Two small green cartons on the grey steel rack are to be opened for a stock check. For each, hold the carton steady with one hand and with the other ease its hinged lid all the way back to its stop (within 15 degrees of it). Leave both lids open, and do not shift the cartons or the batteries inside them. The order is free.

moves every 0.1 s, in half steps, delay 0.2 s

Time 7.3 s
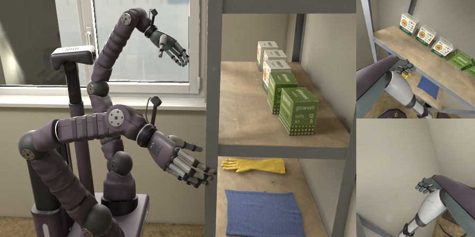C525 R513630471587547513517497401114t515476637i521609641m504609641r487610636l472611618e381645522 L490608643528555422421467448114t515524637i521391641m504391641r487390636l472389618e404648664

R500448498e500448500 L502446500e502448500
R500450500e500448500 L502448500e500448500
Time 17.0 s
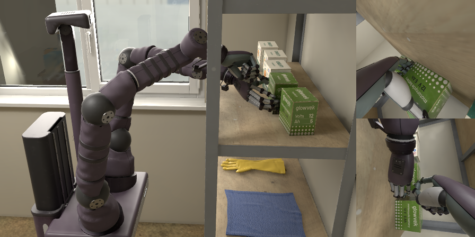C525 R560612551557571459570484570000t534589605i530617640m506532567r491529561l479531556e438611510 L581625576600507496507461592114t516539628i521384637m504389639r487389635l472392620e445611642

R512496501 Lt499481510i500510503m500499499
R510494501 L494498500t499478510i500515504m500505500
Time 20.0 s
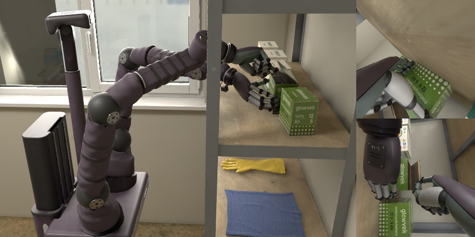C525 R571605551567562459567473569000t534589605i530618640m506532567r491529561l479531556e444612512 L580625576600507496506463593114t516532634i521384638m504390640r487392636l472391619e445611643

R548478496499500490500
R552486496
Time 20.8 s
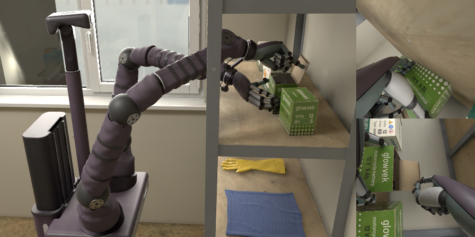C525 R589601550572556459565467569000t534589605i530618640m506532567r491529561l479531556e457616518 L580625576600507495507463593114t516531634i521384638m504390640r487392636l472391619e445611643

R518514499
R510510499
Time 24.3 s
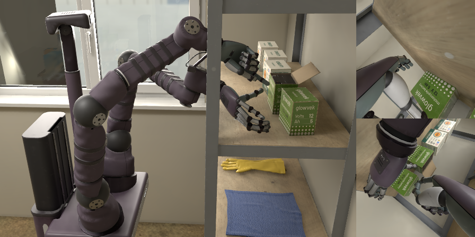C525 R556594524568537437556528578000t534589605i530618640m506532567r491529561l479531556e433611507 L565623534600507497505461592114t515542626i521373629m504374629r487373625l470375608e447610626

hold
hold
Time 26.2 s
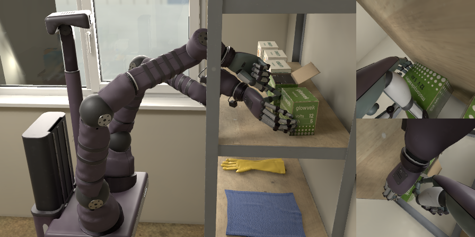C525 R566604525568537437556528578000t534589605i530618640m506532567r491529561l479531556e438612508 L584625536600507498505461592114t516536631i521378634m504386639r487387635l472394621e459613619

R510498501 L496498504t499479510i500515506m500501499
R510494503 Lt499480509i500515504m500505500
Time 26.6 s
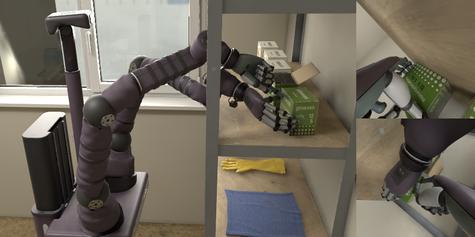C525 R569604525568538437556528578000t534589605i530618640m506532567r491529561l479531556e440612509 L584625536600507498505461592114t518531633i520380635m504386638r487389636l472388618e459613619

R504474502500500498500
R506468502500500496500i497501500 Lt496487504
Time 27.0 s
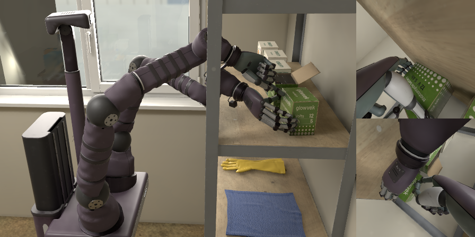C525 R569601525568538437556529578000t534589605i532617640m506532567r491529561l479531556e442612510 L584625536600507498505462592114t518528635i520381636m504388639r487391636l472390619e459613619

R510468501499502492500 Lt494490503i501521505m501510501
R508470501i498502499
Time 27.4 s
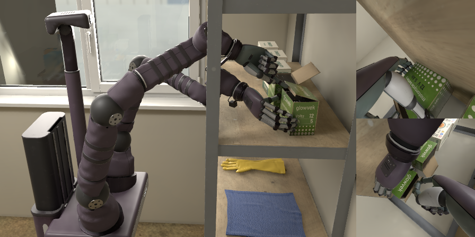C525 R571595525570535438556527578000t534589605i529616641m506532567r491529561l479531556e445612511 L584625536600507498505462592114t518527636i520380636m504387639r487391636l472390619e459613619

R466492501i501501500
Ri501500500
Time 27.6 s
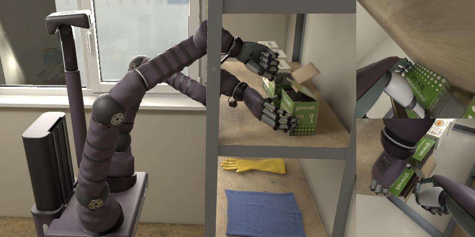C525 R571594525570535437557526578000t534589605i528618640m506532567r491529561l479531556e443612511 L584625536600507498505462592114t518527635i520380636m504387639r487391636l472390619e459613619

hold
Ri501499500 Lt493490503i502521505m501510501
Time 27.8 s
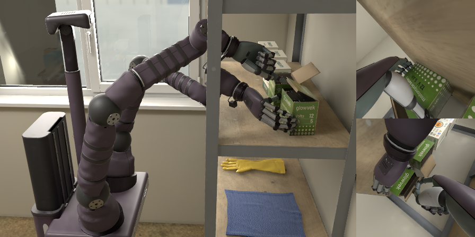C525 R567593525570534437557526578000t534589605i528619640m506532567r491529561l479531556e441612510 L584625536600507498505462592114t517528635i520380636m504387639r487391636l472390619e459613619

hold
hold
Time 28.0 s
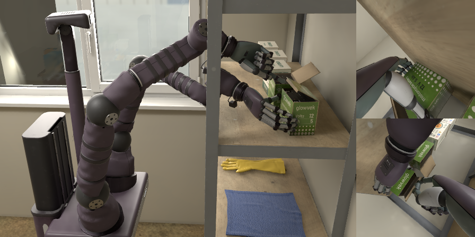C525 R567594525570534437557526578000t534589605i529618640m506532567r491529561l479531556e441612510 L584625536600507498505462592114t517528635i521380636m504387639r487391636l472390619e459613619

Lt492490503
R498502500
R498514500
R500528500
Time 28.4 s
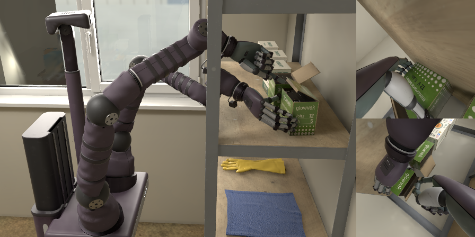C525 R567594525570534437557526578000t534589605i530617640m506532567r491529561l479531556e441612510 L584625536600507498505462593114t517529635i521380636m504387639r487391636l472390619e459613619

R512530501
R524522502500500498500 L498500500t492491503i501520505
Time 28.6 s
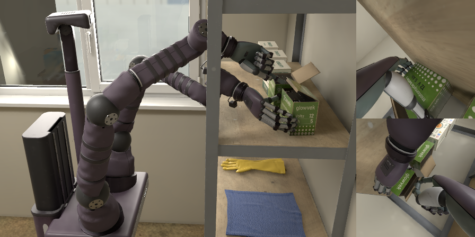C525 R567595525570534437558525578000t534589605i530617640m506532567r491529561l479531556e440612509 L584625536600507498505462593114t517529635i521381636m504387639r487391636l472390619e459613619

R534506503
R536492503500500496500
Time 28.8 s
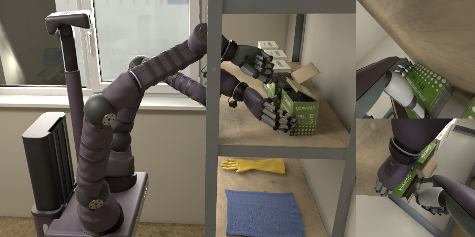C525 R569598525570534437558525578000t534589605i530617640m506532567r491529561l479531556e441612509 L584625536600507498505462593114t517529635i521381636m504387639r487391636l472390619e459613619

R536478503
R534470503500500496500
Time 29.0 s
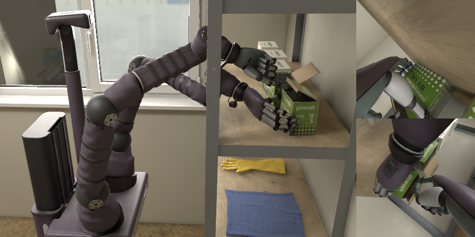C525 R572598525570533437558525578000t534589605i530617640m506532567r491529561l479531556e444612510 L584625536600507498505462593114t516531634i521381636m504388639r487391636l472390619e459613619

R536464505500500494500
R540466505500500494500
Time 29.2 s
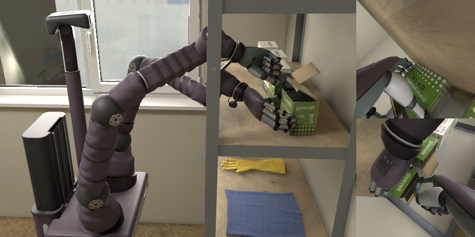C525 R575596525570533437558525578000t534589605i530617640m506532567r491529561l479531556e448613512 L584625536600507498505462593114t516531634i521382636m504388639r487391636l472390619e459613619

R544470505500500494500
R548476504
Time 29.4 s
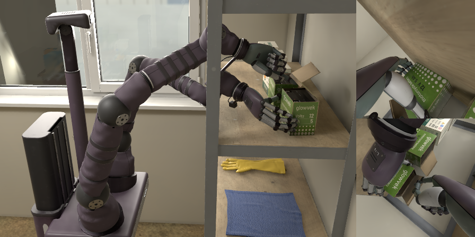C525 R579593526571532437558524578000t534589605i530617640m506532567r491529561l479531556e452614515 L584625536600507498505462593114t516531634i521382637m504388639r487391636l472390619e459613619

R550486504500500496500
R552496504
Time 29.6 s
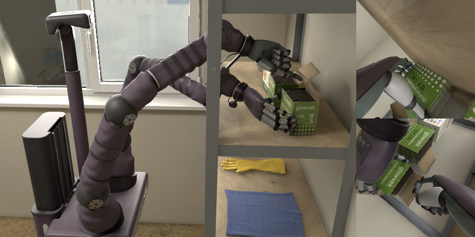C525 R583591526571531437559523578000t534589605i530617640m506532567r491529561l479531556e457616518 L584625536600507498505462593114t516531634i521382637m504388639r487391636l472390619e459613619

R548504502500500496500
R544512503500500496500
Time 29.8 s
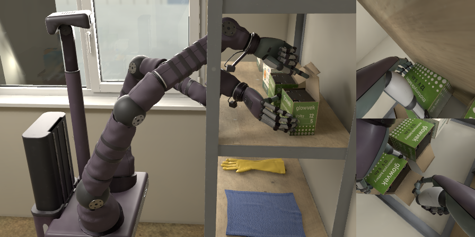C525 R588590526571531437559522578000t534589605i530617640m506532567r491529561l479531556e463619522 L584625536600507497505462593114t516531634i521382636m504388639r487391636l472390619e458613619

R538516501
R532518502
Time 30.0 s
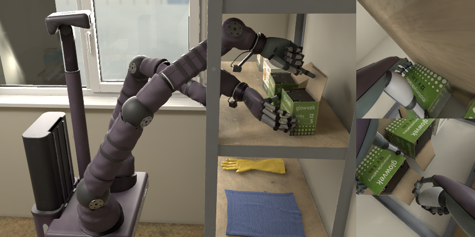C525 R592591526572530437559522578000t534589605i530617640m506532567r491529561l479531556e467621524 L584625536600507497505462593114t516531634i521382636m504388639r487391636l472390619e458613619

R524516502
R516514503
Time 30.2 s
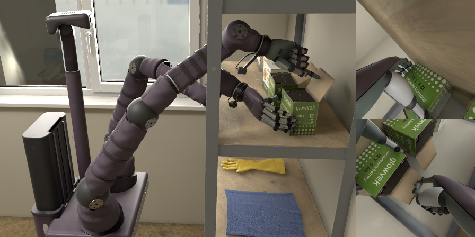C525 R596592526572530437559521578000t534589605i530617640m506532567r491529561l479531556e470622525 L584625536600507497505462593114t516531634i521382637m504388639r487391636l472390619e458613619

R510512501
R506508502 Lt492489503i501518504m501509502
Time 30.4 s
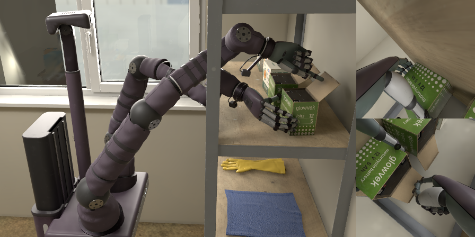C525 R598594527572529437559521578000t534589605i530617640m506532567r491529561l479531556e471623526 L584625536600507497505462593114t516531634i521382637m504388639r487391636l472390619e458613619

hold
hold
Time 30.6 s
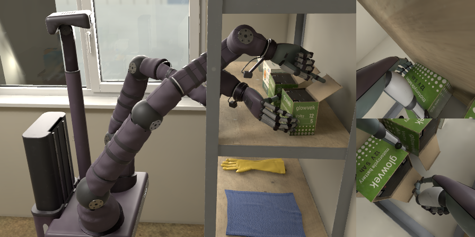C525 R599595527572529437559521578000t534589605i530617640m506532567r491529561l479531556e471623526 L584625536600507497505462593114t516531634i521382636m504388639r487391636l472390619e458613619

hold
hold
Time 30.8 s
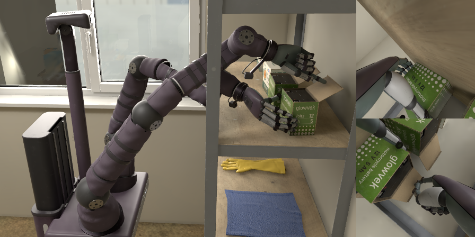C525 R600595527572529437559521578000t534589605i530617640m506532567r491529561l479531556e472623526 L584625536600507497505463593114t516529635i521381636m504388639r487391636l472390619e458613619

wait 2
R496498498
Lt492493502m501511501
hold
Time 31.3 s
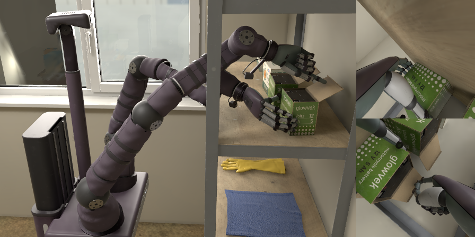C525 R600595527572529437559521578000t534589605i530617640m506532567r491529561l479531556e471623526 L584625536600507497505463593114t516529635i521381636m504387639r487391636l472390619e458613619

hold
hold
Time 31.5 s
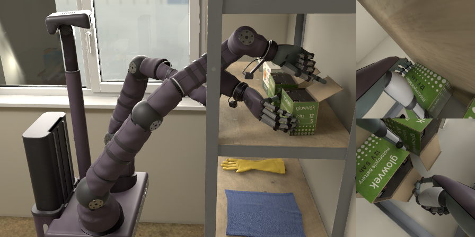C525 R600595526572529437559521578000t534589605i530617640m506532567r491529561l479531556e471623526 L584625536600507497505463593114t516529635i521381636m505388639r487391636l472390619e458613619

R482494501 Lt500496502i501509503m500505501
R464488499 Lt500499500i500500501m500500501
R436484499 L494500500t500502499i500498499m500498499r500498500l500498499
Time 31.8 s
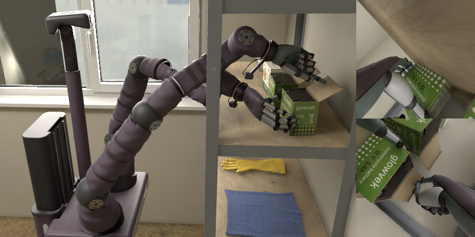C525 R599595526572529437559521578000t534589605i530617640m506532567r491529561l479531556e471623525 L584625536600507497505463593114t516530635i521381636m505388639r487391636l472390619e458613619

R413486496500500502500 L488500501t498504498i500497497m500496497r500495498l499495497
R393488496500500504500 L474500500t498508495i500493493m500487491r500484490l499489493
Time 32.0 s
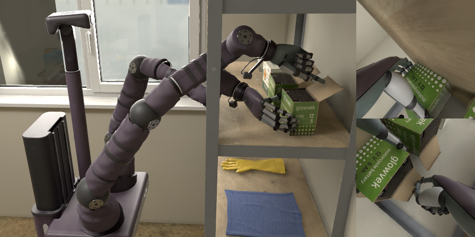C525 R596594526572529437559521578000t534589605i530617640m506532567r491529561l479531556e466620522 L584625536600507497505462592114t518530634i521379636m504386640r487391636l472390619e458613619

R379490495500500506500 L456496499t499511491i500492491m500488490l499490493
R373490495501500508500 L434492499t497507494i500495495m500491493r500489493l499492494
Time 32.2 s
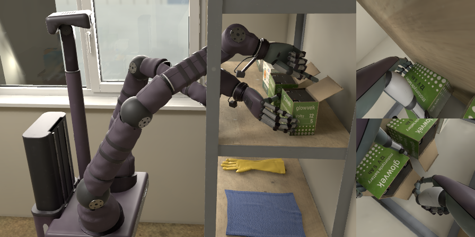C525 R589593526572529437559522578000t534589605i530617640m506532567r491529561l479531556e457616517 L584625536600507498505461592114t517534633i521378634m504384637r487387635l472387617e457613619

R373492495501500508500 L420488500t499504496i500500499r500495497l499495496
R379492495501500508500 L410482507i500502502l499492494
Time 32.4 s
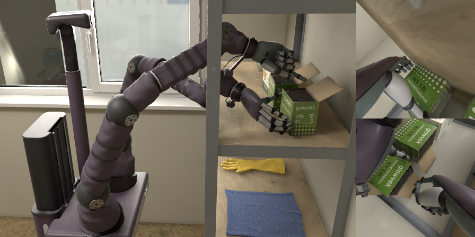C525 R578592525572530437559523578000t534589605i530617640m506532567r491529561l479531556e447613513 L580625536600507498505461592114t516540628i521372628m504375630r487376627l471380612e454612621

R383492497 L409478517t501500500
R387492496500500506500 L412476531
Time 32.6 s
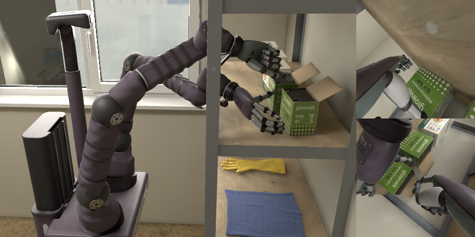C525 R567592525571532437558524578000t534589605i530617640m506532567r491529561l479531556e438611509 L572624536600507498505461592114t515542626i521372628m504373629r487373625l471379611e449610624

R393492496500500506500 L421476542m500501501
R410492497 L437478541
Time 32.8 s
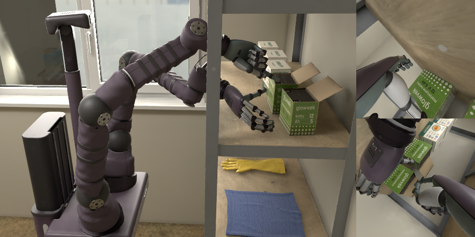C525 R558591524571533437558525578000t534589605i530617640m506532567r491529561l479531556e431611506 L565622537600507498505461592114t515542626i521373629m504373629r487373625l470373607e445609629

R430494497500500504500 L454482533
R456496499 L473490520
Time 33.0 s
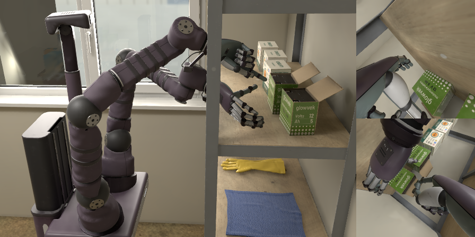C525 R549591524570534437557526578000t534589605i530617640m506532567r491529561l479531556e425611503 L558620541600507498505461592114t515542626i521373629m504373629r487373625l470373606e442609635

hold
hold
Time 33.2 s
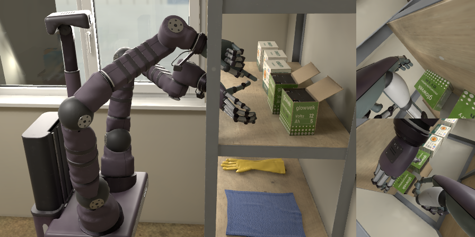C525 R543591524570534437557526578000t534589605i530617640m506532567r491529561l479531556e421611502 L554619543600507498505461592114t515542626i521373629m504374630r487373625l470373606e440609638

L498498500
hold
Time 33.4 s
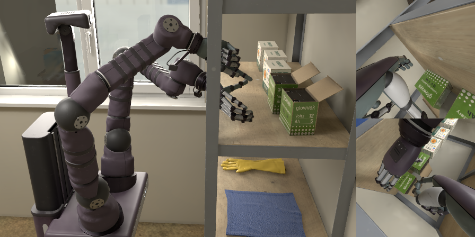C525 R541591524570535437557526578000t534589605i530617640m506532567r491529561l479531556e421612502 L554618544600507498505461592114t515542626i521373629m504374630r487373625l470373606e440609639

hold
hold
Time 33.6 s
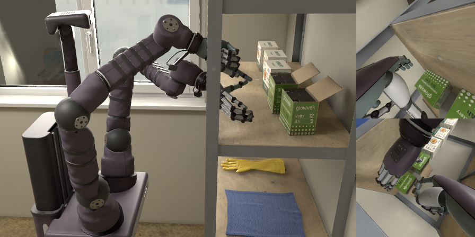C525 R542591523570535437557526578000t534589605i530617640m506532567r491529561l479531556e421611502 L554618544600507498505461592114t515542626i521373629m504374630r487373625l470373606e440609638

hold
hold
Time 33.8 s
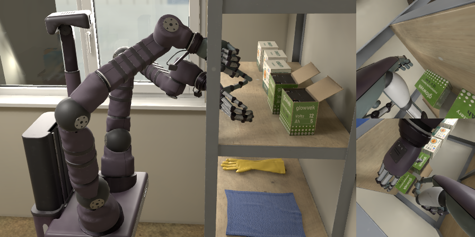C525 R541591524570535437557526578000t534589605i530617640m506532567r491529561l479531556e421611502 L554618544600507498505461592114t515542626i521373629m504374630r487373625l470373606e440609638

hold
hold
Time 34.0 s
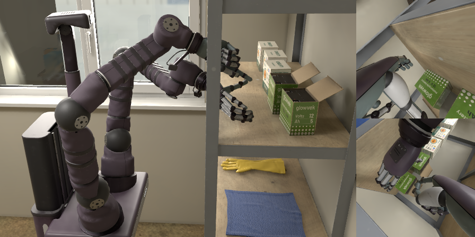C525 R542591523570535437557526578000t534589605i530617640m506532567r491529561l479531556e421611502 L554618544600507498505461592114t515542626i521373629m504374630r487373625l470373606e440609638

hold
hold
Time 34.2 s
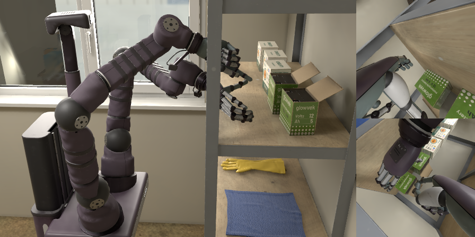C525 R542591523570535437557526578000t534589605i530617640m506532567r491529561l479531556e421611502 L554618544600507498505461592114t515542626i521373629m504374630r487373625l470373606e440609638

done
